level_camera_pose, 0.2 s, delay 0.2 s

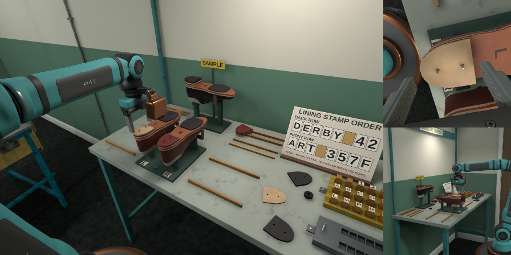R -227 418 733, -1 100 0, 57 0 82, 83. Camera 611, -4 52 85, 100 7 0
R443605433499600500557500582083

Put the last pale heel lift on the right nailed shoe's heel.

R461598424499600500531500595087
